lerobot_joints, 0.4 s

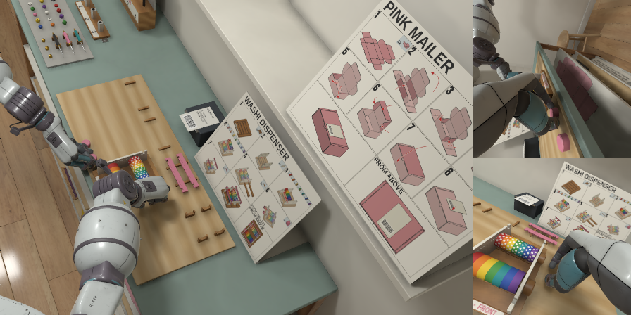R joints 92 43 -92 106 35 -58 82, 735 -71 51, 0 17 -98, 100 2 1, 5, tips 22 39 152, 24 75 154, 8 54 92. L joints 63 62 -71 119 35 -24 -32, 636 162 28, 71 1 -71, -2 100 0, 9, tips 22 -38 153, 23 -82 155, 9 -54 90. Torso joints 476. Base. Camera 403 -839 1388, 39 48 -79, 88 -45 16
{"right_j1.pos": 92.3, "right_j2.pos": 42.8, "right_j3.pos": -92.3, "right_j4.pos": 106.2, "right_j5.pos": 34.9, "right_j6.pos": -58.0, "right_j7.pos": 81.7, "right_grip.pos": 5, "right_thumb_x.pos": 21.6, "right_thumb_y.pos": 39.0, "right_thumb_z.pos": 152.5, "right_index_x.pos": 24.0, "right_index_y.pos": 75.3, "right_index_z.pos": 154.1, "right_middle_x.pos": 8.4, "right_middle_y.pos": 54.3, "right_middle_z.pos": 91.7, "left_j1.pos": 62.8, "left_j2.pos": 61.8, "left_j3.pos": -71.1, "left_j4.pos": 118.9, "left_j5.pos": 34.9, "left_j6.pos": -24.3, "left_j7.pos": -32.3, "left_grip.pos": 8, "left_thumb_x.pos": 21.6, "left_thumb_y.pos": -37.7, "left_thumb_z.pos": 153.1, "left_index_x.pos": 23.2, "left_index_y.pos": -81.5, "left_index_z.pos": 154.6, "left_middle_x.pos": 8.9, "left_middle_y.pos": -53.8, "left_middle_z.pos": 90.4, "t1.pos": 476.1, "forward.pos": 0.0, "left.pos": 0.0, "turn_left.pos": 0.0}

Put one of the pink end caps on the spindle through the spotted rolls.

{"right_j1.pos": 92.3, "right_j2.pos": 42.8, "right_j3.pos": -92.3, "right_j4.pos": 106.1, "right_j5.pos": 34.9, "right_j6.pos": -58.0, "right_j7.pos": 81.7, "right_grip.pos": 7, "right_thumb_x.pos": 21.6, "right_thumb_y.pos": 38.0, "right_thumb_z.pos": 153.5, "right_index_x.pos": 24.0, "right_index_y.pos": 78.3, "right_index_z.pos": 155.1, "right_middle_x.pos": 8.4, "right_middle_y.pos": 53.5, "right_middle_z.pos": 93.1, "left_j1.pos": 64.0, "left_j2.pos": 61.6, "left_j3.pos": -69.7, "left_j4.pos": 120.6, "left_j5.pos": 36.9, "left_j6.pos": -29.5, "left_j7.pos": -29.2, "left_grip.pos": 0, "left_thumb_x.pos": 21.7, "left_thumb_y.pos": -44.2, "left_thumb_z.pos": 151.9, "left_index_x.pos": 23.6, "left_index_y.pos": -74.1, "left_index_z.pos": 153.3, "left_middle_x.pos": 8.9, "left_middle_y.pos": -53.2, "left_middle_z.pos": 84.1, "t1.pos": 476.1, "forward.pos": 0.1, "left.pos": 0.1, "turn_left.pos": 0.0}
